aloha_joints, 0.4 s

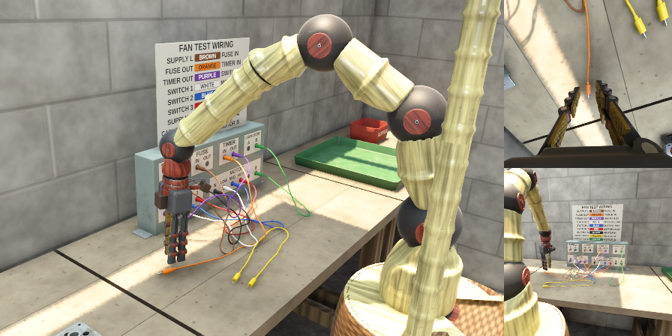R joints -18 15 32 87 3 44 -55, 589 191 62, 2 5 -100, -94 33 -1, 33. Torso joints 129. Base. Camera -177 928 681, 55 -76 -35, -80 -60 4
[-0.310, 0.257, 0.563, 1.517, 0.059, 0.763, -0.961, 0.25, 0.129, 0.000, 0.000, 0.000]

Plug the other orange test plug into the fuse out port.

[-0.309, 0.295, 0.596, 1.515, 0.062, 0.692, -0.959, 0.19, 0.129, 0.000, 0.000, 0.000]
